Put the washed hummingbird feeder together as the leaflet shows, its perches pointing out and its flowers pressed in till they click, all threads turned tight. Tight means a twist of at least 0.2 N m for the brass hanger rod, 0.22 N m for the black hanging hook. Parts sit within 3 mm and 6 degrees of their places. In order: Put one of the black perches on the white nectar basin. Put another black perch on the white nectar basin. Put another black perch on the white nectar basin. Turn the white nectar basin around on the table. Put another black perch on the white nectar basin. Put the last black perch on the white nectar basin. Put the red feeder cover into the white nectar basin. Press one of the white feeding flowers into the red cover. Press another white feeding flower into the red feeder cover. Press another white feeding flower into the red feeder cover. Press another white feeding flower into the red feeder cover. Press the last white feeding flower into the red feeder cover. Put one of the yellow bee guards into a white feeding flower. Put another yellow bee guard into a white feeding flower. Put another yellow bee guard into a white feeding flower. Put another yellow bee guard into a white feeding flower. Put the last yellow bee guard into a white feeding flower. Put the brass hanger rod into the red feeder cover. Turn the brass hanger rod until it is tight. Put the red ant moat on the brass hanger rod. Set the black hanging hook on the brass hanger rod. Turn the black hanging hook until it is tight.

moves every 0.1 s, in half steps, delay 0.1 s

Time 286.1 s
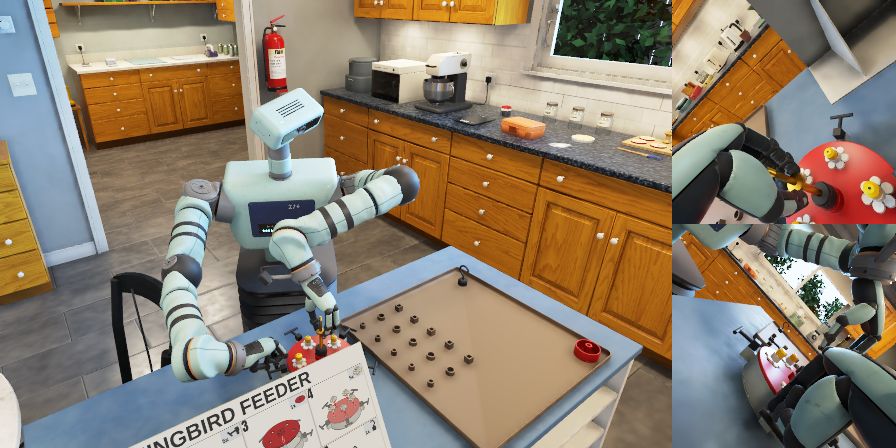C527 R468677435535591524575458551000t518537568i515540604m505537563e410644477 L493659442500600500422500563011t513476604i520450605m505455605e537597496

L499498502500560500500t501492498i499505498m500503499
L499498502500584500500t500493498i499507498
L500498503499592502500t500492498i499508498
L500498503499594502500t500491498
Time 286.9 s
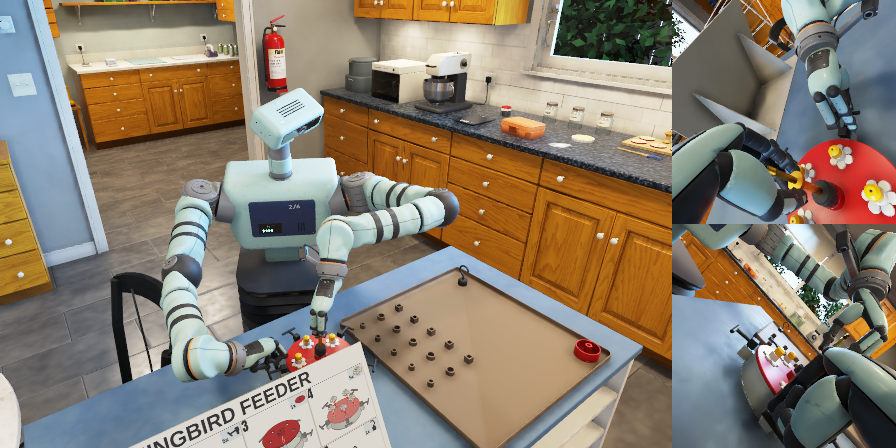C527 R468677435535591524575458551000t518537568i515540604m505537563e410644477 L492659442501600500539499592008t513474604i520450606m505457604e565617503

Ri500501500 L499498502500594500500
L496496502500594500500
L496498502502594501500
Ri500499500 L496498502502594501500m500501500
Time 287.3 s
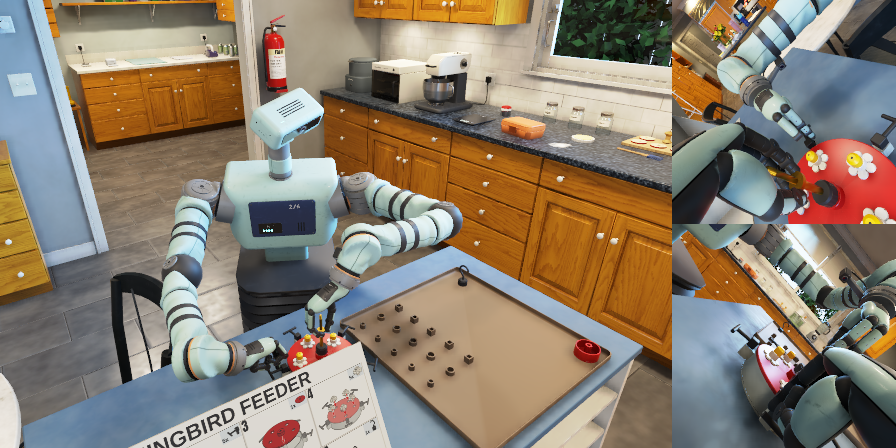C527 R468677435535591524575458551000t518537568i515540604m505537563e410644477 L492659442501600500590499544008t512474604i520450606m505457604e564626501

Ri500498500 L498498503502594501500
Ri500499500 L498498503502594501500
Ri500501500 L495498504500594500500
Ri500501500 L495498504500574500500
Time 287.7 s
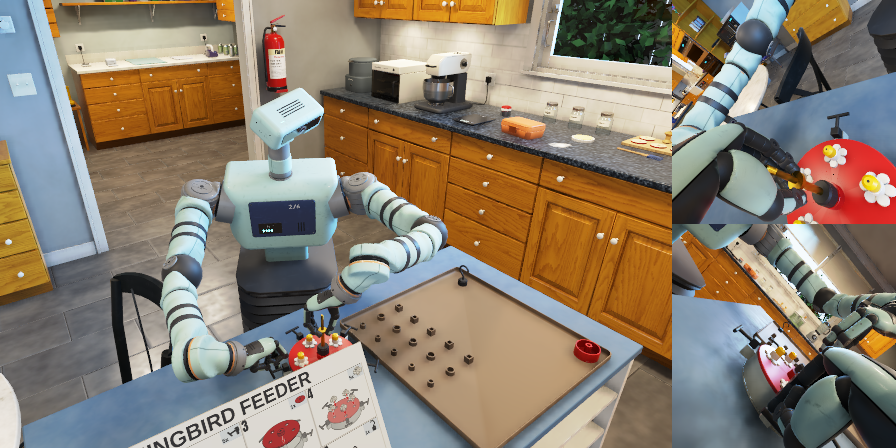C527 R468677435535591524575458551000t518537568i515540604m505537563e410644477 L492659442500600500596500474008t512474604i520450606m505457605e551630493

L498498503501536498500
Lm500502498
L499496504t503493498i499508498m500501499
Lt502499500i500502500
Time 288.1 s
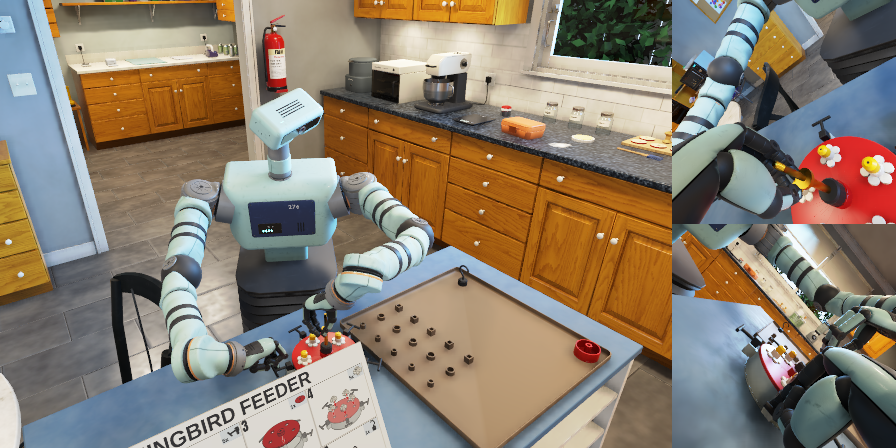C527 R468677435535591524575458551000t518537568i515539604m505537563e410645477 L492659442500600500591500459000t512467602i519456604m505458604e547629491

Lt501502501i500499501m500499501
Lt501501501m500500501
Li500501500
Lt501501500i500499500m500499500
Ri499502501 Lt501508501i501492501m500490501
Lt500515501i501485501m500482501
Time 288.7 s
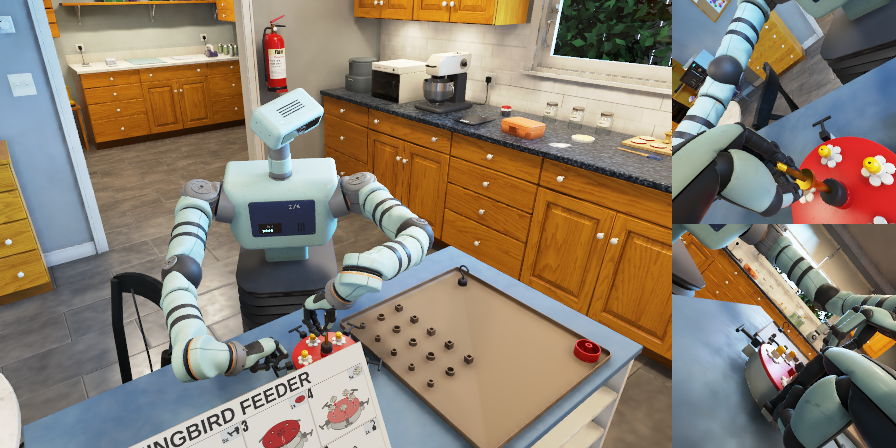C527 R468677435535591524575458551000t518537568i515539604m505537563e410644477 L492659442500600500591500459000t512468603i519455605m505457604e547629491

Ri499502501 Lt500516501i500483500m500481500
Ri500501500 Li500488500m500487500
hold
hold
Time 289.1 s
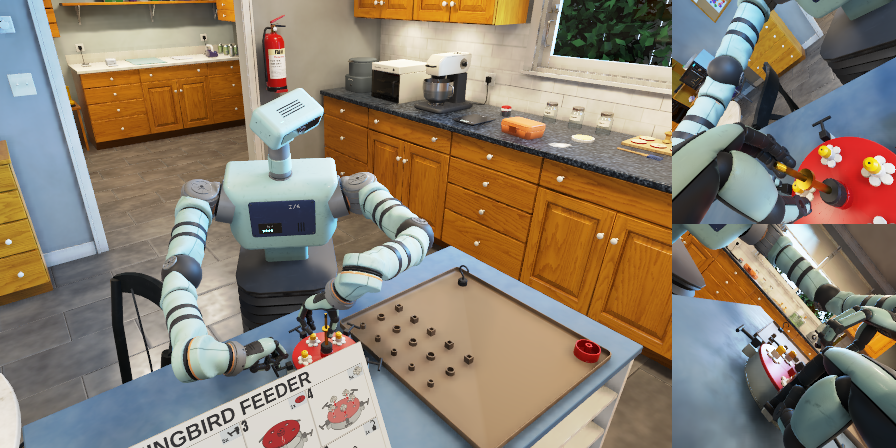C527 R468677435535591524575458551000t518537568i514540604m505537563e410644477 L492659442500600500591500459034t512484604i520437605m505437605e547629491

hold
hold
hold
L499490504
L499476504
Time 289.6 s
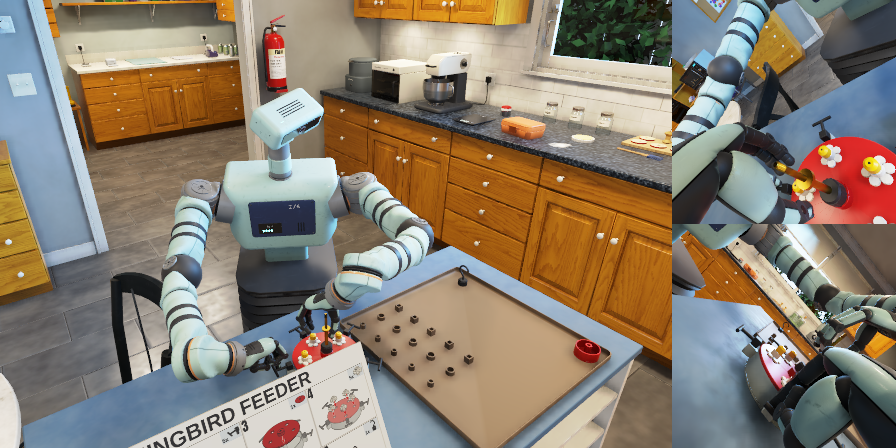C527 R468677435535591524575458551000t518537568i515540604m505537563e410644477 L492659442500600500591500459037t512486604i520436605m505436605e547629491

L500466503
L500464503
L499466504e486492495
L498466503e485496494
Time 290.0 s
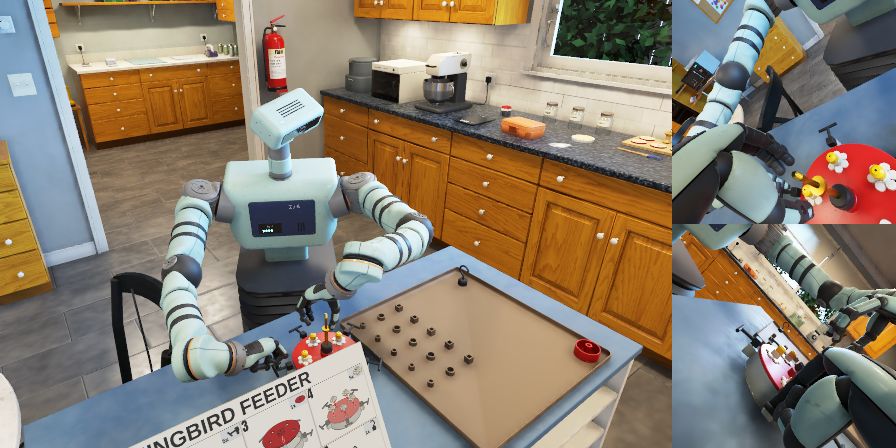C527 R468677435535591524575458551000t518537568i515540604m505537563e410645477 L492652442500600500591500459037t512486604i520436605m505436605e546625491

L499466502
L499466502
L499472504
hold
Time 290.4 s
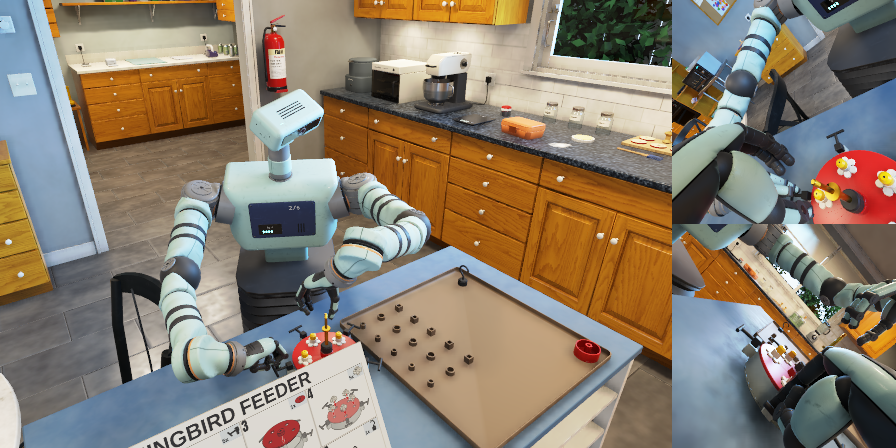C527 R468677435535591524575458551000t518537568i515540604m505537563e409645477 L492645442500600500591500459037t512486604i520436605m505436605e544622491

hold
hold
hold
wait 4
R502476514
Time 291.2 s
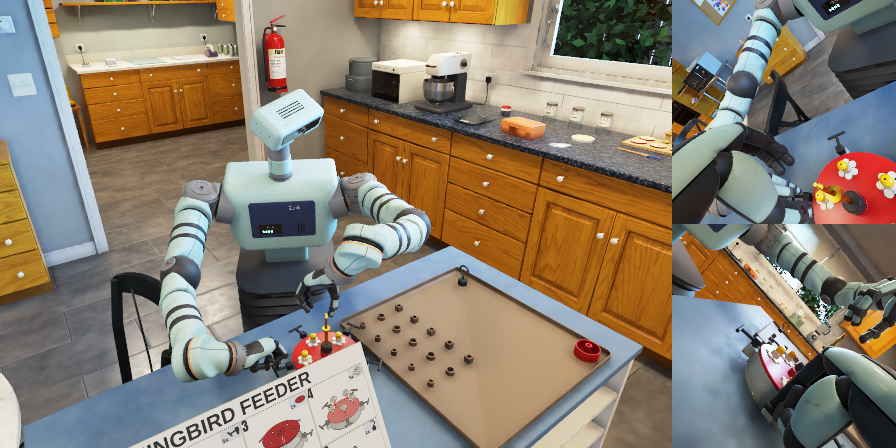C527 R468677435535591524575458551000t518537568i515540604m505537563e409645477 L492645442500600500591500459037t512486604i520436605m505436605e544622491

R509460522498502499500
R515478526498504499500
R517504528500506500500
R511518518
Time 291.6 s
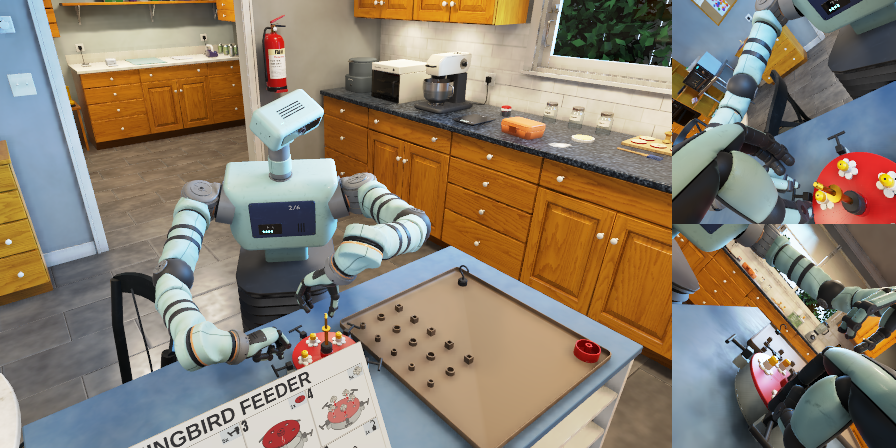C527 R471673438535591522576458550000t518537568i515540604m505537563e403650478 L492645442500600500591500459037t512486604i520436605m505436605e544622491

R504522508
R502514501
R501502498
hold
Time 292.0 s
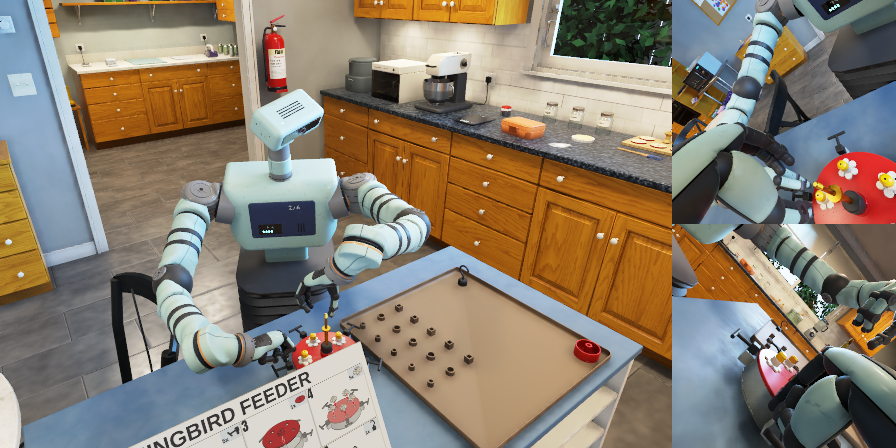C527 R472677439536591522577458549000t518537568i515540604m505537563e404651478 L492645442500600500591500459037t512486604i520436605m505436605e544622491

hold
R499498504
hold
L498498503500496500500t501497500i500503500m500503500
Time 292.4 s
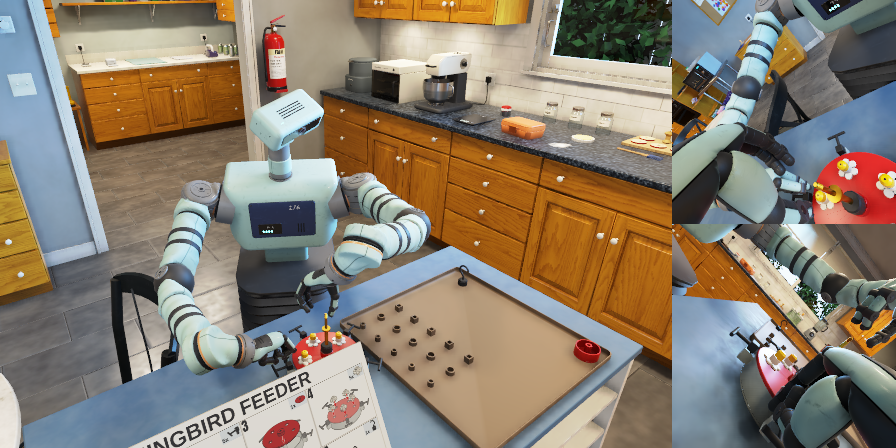C527 R472677439536591522577458549000t518537568i515540604m505537563e405651478 L492645442500600500591500459037t512486604i520436605m505436605e544622491

L499498504499472502500t501496500i500502500m500502500
L502498504499444502500t501492499i500504499m500503499
L505498506499432502500t500499500i500501500m500501500
L505496506499430502500t500497500i500503500m500502500
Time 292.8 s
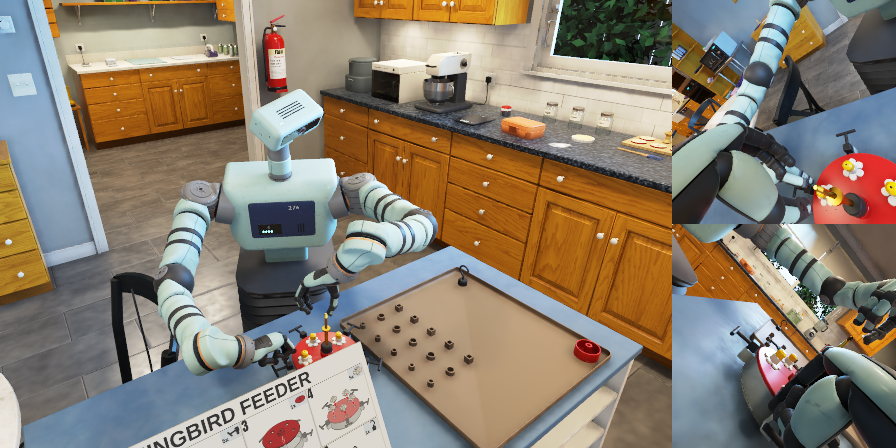C527 R472677439536591522577458549000t518537568i515540604m505537563e405651478 L492646442500600500599500486028t513480604i520440605m505439605e554624495

L504496505500430500500t500501500i500500501m500501500
L502496504500430500500t500497500i500501500m500501500
L500496503499430502500t500501500i500499500
L501496506499432502500
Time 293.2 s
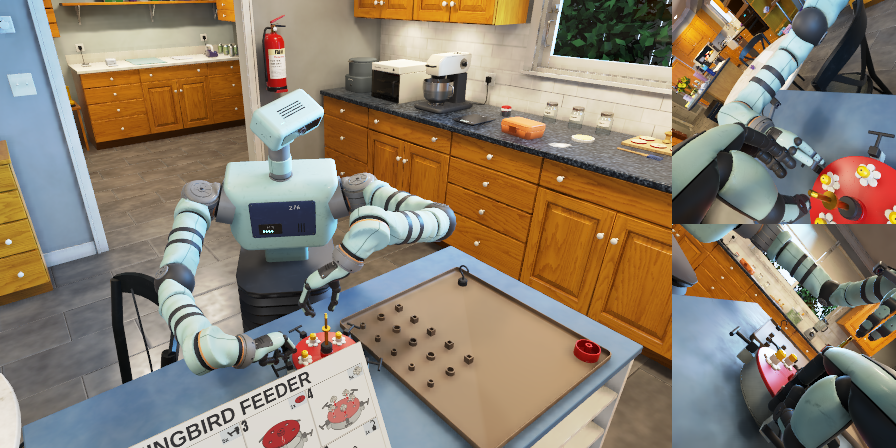C527 R472677439536591522577458549000t518537568i515540604m505537563e405651478 L493645442501600500592499539026t513479604i520440606m505440605e564621501

L501498506500432503500
L502498504502430501500
L502496504500430500500
L501496506500430500500
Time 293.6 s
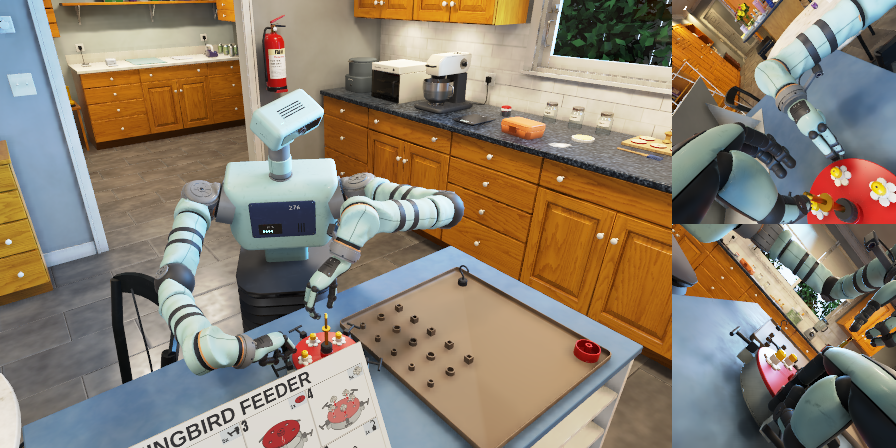C527 R473677439536591522577458549000t518537568i515540604m505537563e405651478 L493646443500600500559500581028t513481604i520440605m505440605e566614505

L501496506500430500500
L500496503500430500500
L500498503500430500500
L501498506500430500500
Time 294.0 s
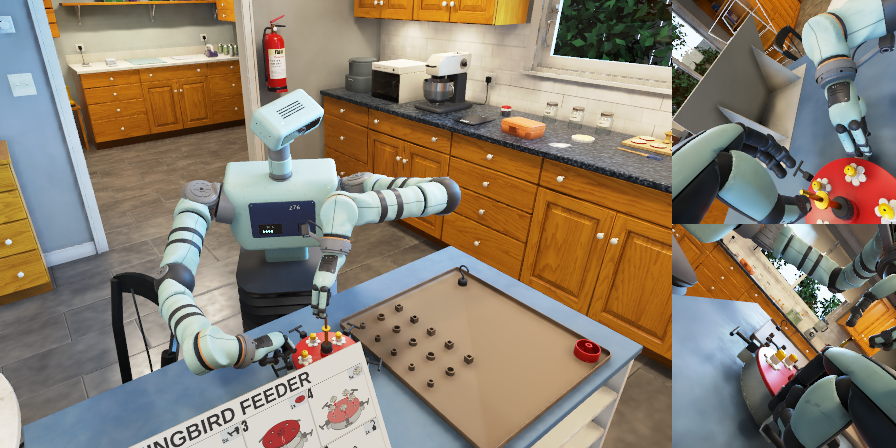C527 R472677439536591522577458549000t518537568i515540604m505537563e405651478 L494646443500600500510500600028t513481604i520440605m505440605e560605504

L501498506500430500500
L500498503501430498500
L500500503501430498500
L499500504500432500500
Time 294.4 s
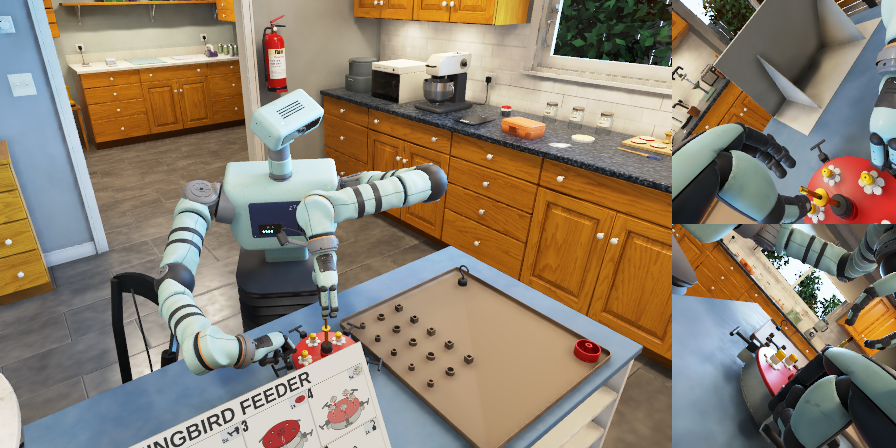C527 R472677439536591522577458549000t518537568i515540604m505537563e405651478 L495646444500600500457500590028t513481604i520440605m505440605e549595501

L499502504500438500500
L499508504501448498500
L498518503501468498500
L499526502
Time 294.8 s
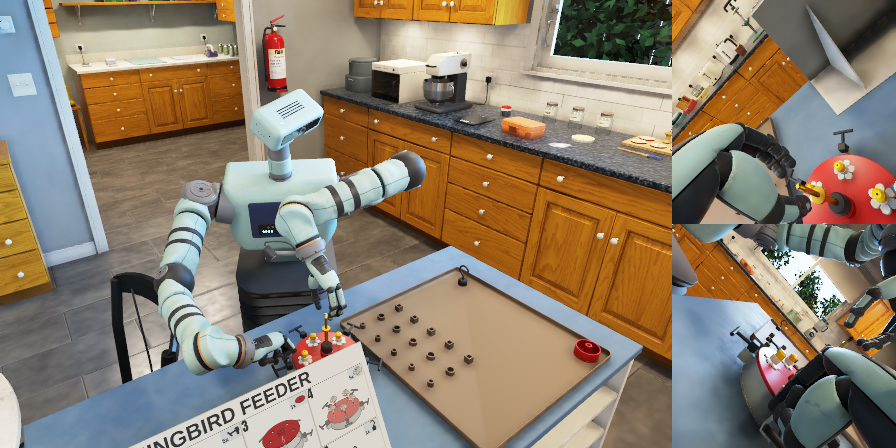C527 R472677439536591522577458549000t518537568i515540604m505537563e405651478 L495648444500600501424500565028t513481604i520440605m505440605e538590500

L500532503
L502532504
L500530503
L499530502
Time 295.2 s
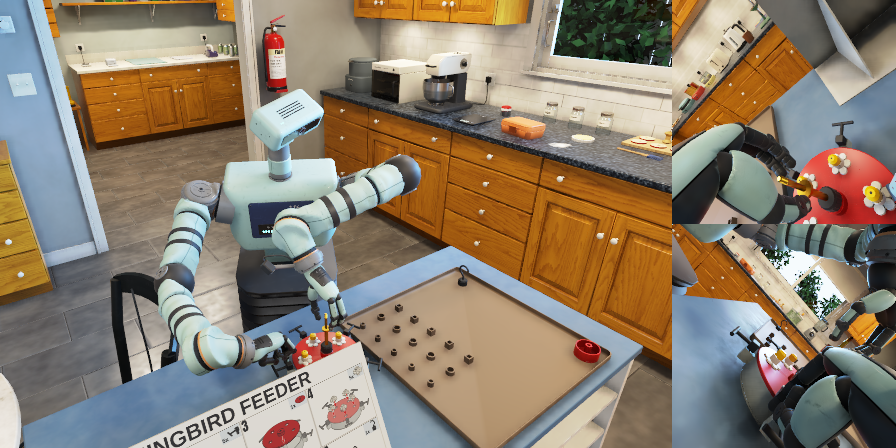C527 R472677439536591522577458549000t518537568i515540604m505537563e405651478 L495656444500600501422500563028t513481604i520440605m505440605e538594498

L499518502
hold
hold
hold
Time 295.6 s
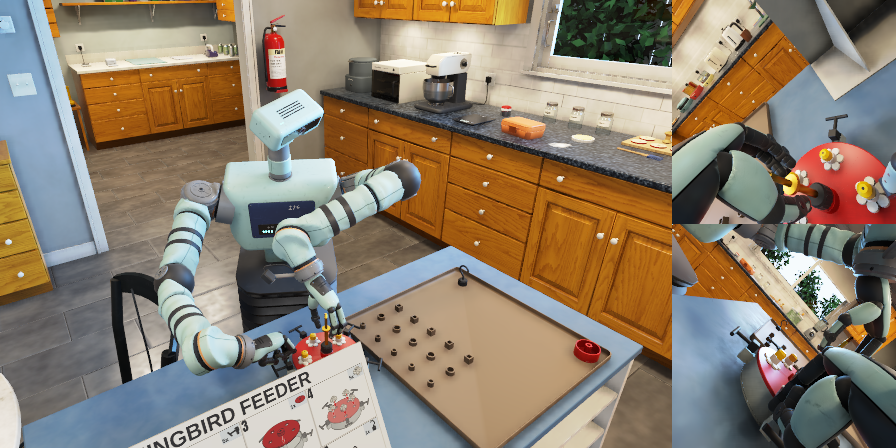C527 R472677439536591522577458549000t518537568i515540604m505537563e405651478 L495659444500600501422500563028t513481604i520440605m505440605e537595497

R499496504 L504494505499500502500
L508494506
hold
hold
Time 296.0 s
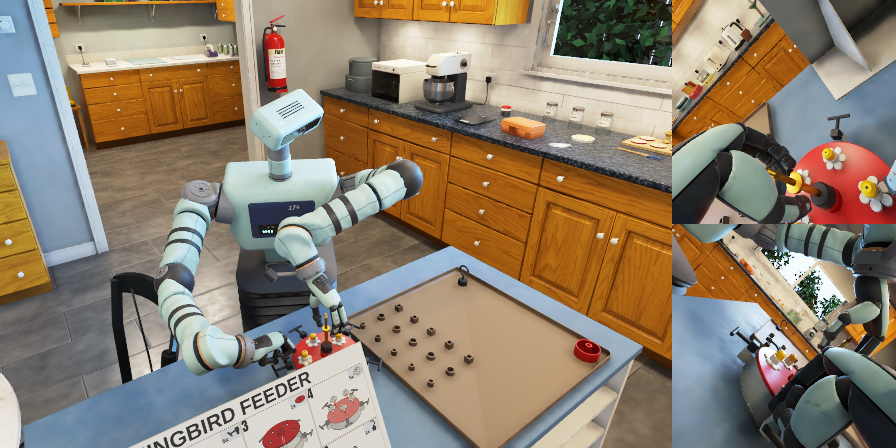C527 R472677439536591522577458549000t518537568i515540604m505537563e405651478 L496659444500600500422500563028t513481604i520440605m505440605e539595498

hold
Lt500498500i500503500m500502500
Lt500496500i500506500m500504500
Lm500504500
Lt500497500i500506499m500504500
Lt500497500i500506499m500504500
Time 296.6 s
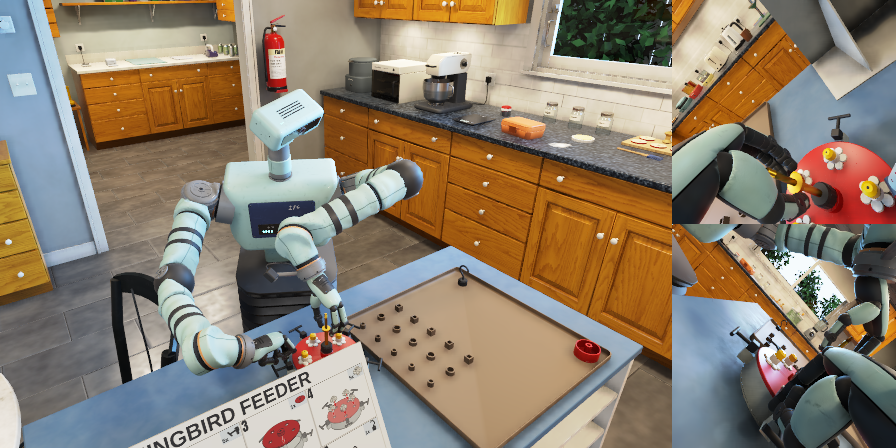C527 R472677439536591522577458549000t518537568i515540604m505537563e405651478 L496659444500600500422500563020t513478604i520445606m505444605e539595498

Lt500497500i500505500m500504500
Lt500501500i500504500m500504500
Li500499500m500505500
Lm500505500
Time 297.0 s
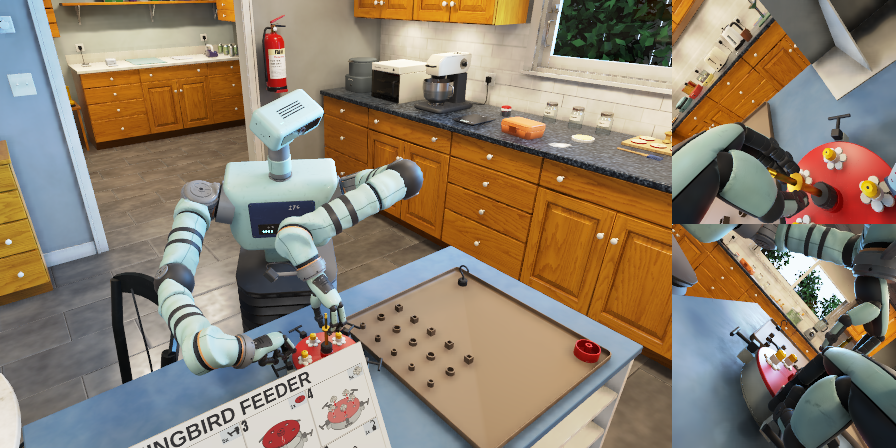C527 R472677439536591522577458549000t518537568i515540604m505537563e405651478 L496659444500600500422500563015t513477604i520450605m505449605e539595498

Lm500505500
Lm500505500
Lt500499500m500500499
Lt500495500i499502500m500501499
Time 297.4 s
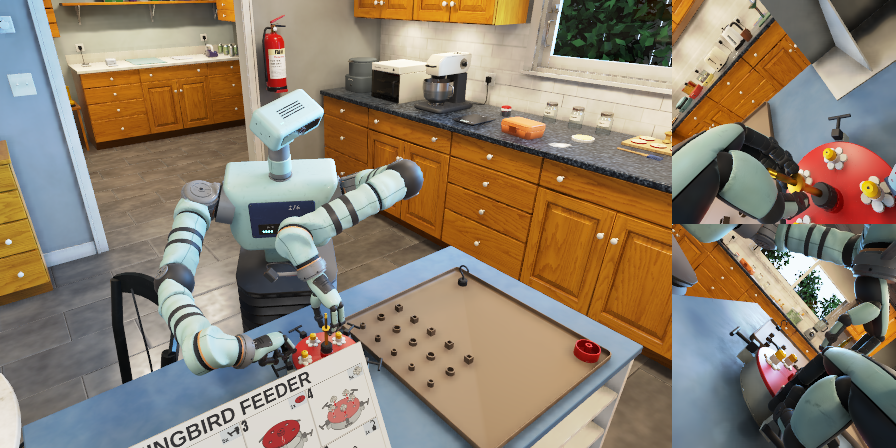C527 R472677439536591522577458549000t518537568i515540604m505537563e405651478 L496659444500600500422500563014t513478604i520448605m505453605e539595498

Lt500495499
Lt500495499m500502499
Lt500495499i500503499m500503499
L502498501498506499500t501494499m500504499
L500498500498540499500t501493499i500504499
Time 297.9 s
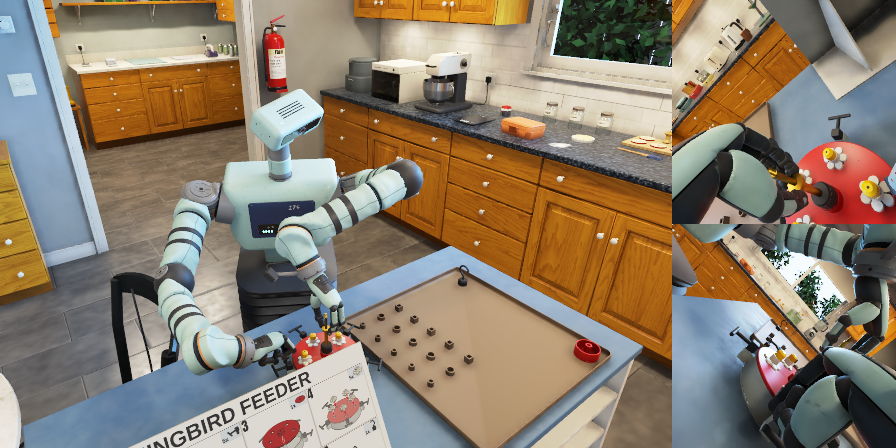C527 R472677439536591522577458549000t518537568i515540604m505537563e405651478 L496659444500600500424500565012t513476604i520450605m505454605e539595498

L499496502500576500500t501492498m500504498
L500496503500590503500t500492498i499504499m500504498
L500498503499594502500t500491497i499506498
L499498502499594502500i499507498m499503499
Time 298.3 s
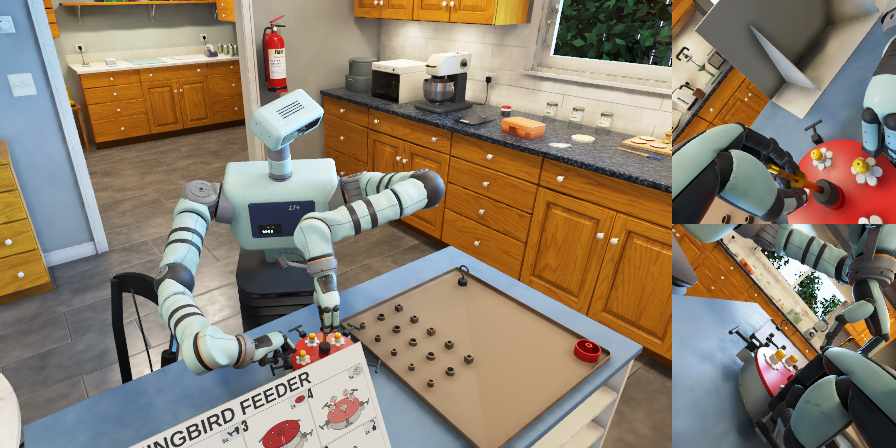C527 R472677439536591522577458549000t518537568i515540604m505537563e405651478 L495659444500600500477500597007t513473604i520449605m505457603e557605501

Ri499503501 L498498503500594500500
Ri499503501 L498496503500596500500t501494499i499507498
L496496502499596502500t501494499i499504499m500501500
L497498500499594502500
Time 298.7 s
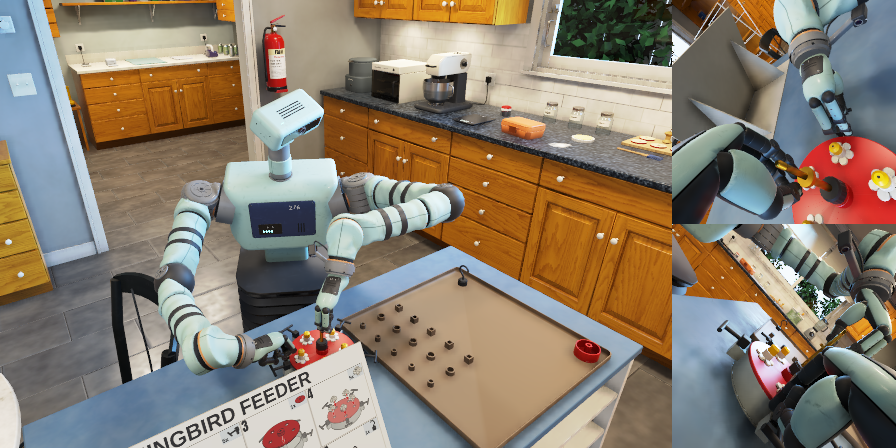C527 R472677439536591522577458549000t518537568i514542605m505537563e405651478 L495659444501600500547499588000t513467602i519455604m505459603e568615506

L499498502500594503500t501496499i500502500m500502500
Ri500501501 L499496502502594501500
L496498502500592500500m500503499
L496498502499558502500t500497499i499503499m500503499
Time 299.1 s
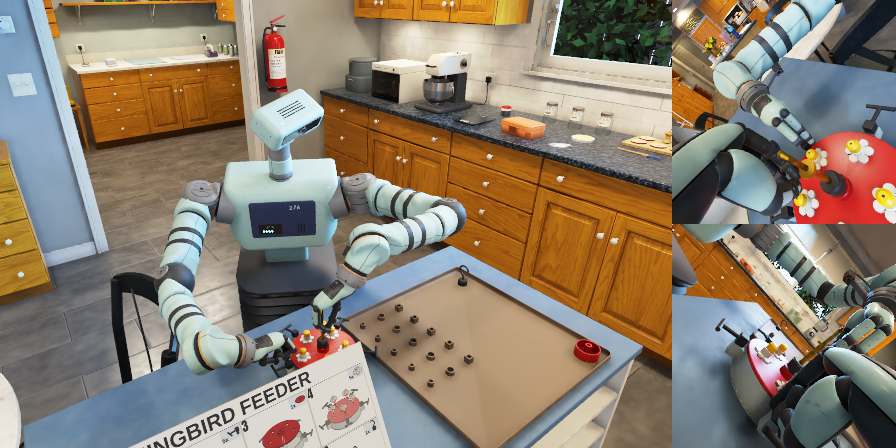C527 R473677439536591522577458549000t518537568i514544606m505537563e405651478 L495659444500600501593499536000t514465602i520456604m505460604e566624503

Ri500496499
L499496504t500496499
L499496504500500500500t500498500i500501500
Lt499503502i501500501m501498501
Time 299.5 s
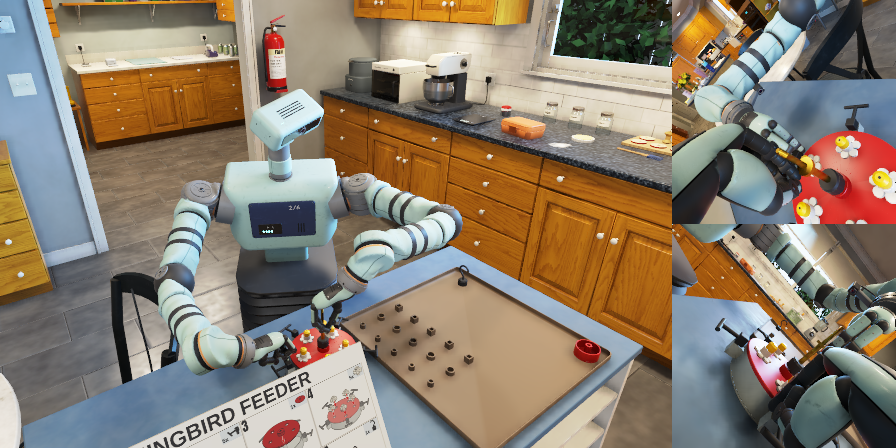C527 R472677439536591522577458549000t518537568i514540605m505537563e405651478 L495659444499600500596500528000t514465602i519456604m505460604e566626502

Lt499501502i501502501
Lt499503501i501500501m500494501
Lt499508501i501488501m501488501
Lt500513500i501479500m500483500
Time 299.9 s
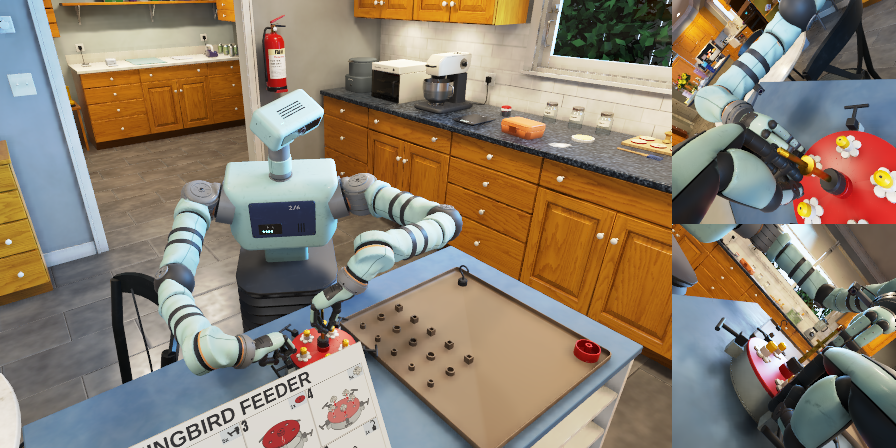C527 R472677439536591522577458549000t518537568i514540605m505537563e405651478 L495659444499600501596500528002t513469604i520455606m505454605e566626502

Lt500516500i500477498m500482500
Li499485498
Li499496500
Li500501501
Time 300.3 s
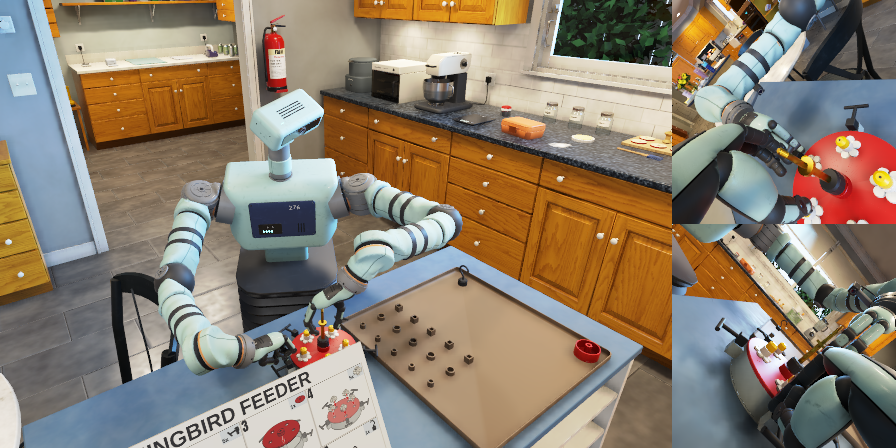C527 R472677439536591522577458549000t518537568i514540605m505537563e405651478 L495659444499600501596500528036t513484604i520433604m506437605e566626502

Li500503501
hold
L499488502
L499474502
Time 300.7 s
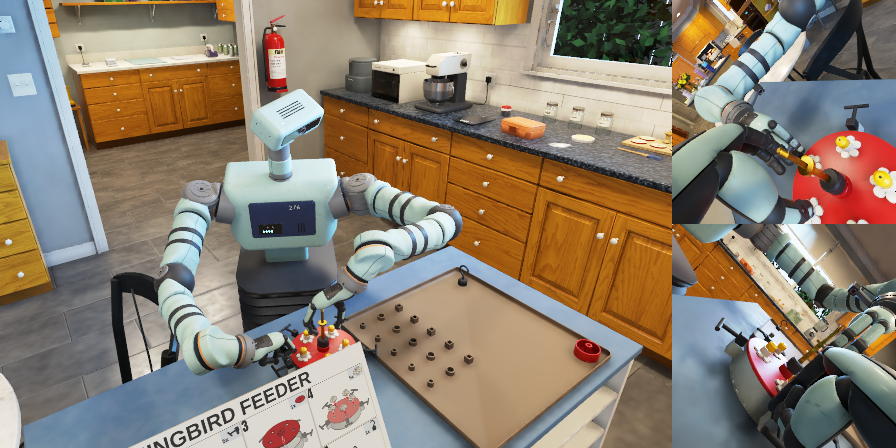C527 R472677439536591522577458549000t518537568i514540605m505537563e405651478 L495658444499600501596500528036t513485604i520436605m505436605e566625502

L499466502
L498466503
L498466503
L500466503
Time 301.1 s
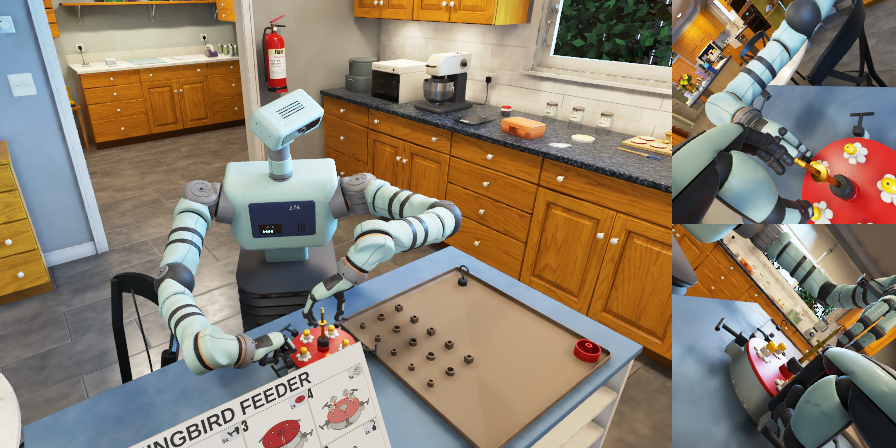C527 R472677439536591522577458549000t518537568i514540605m505537563e405651478 L495652444499600501596500528036t513485604i520436605m505436605e565622502

L500466503
L498466503
L498476503
hold
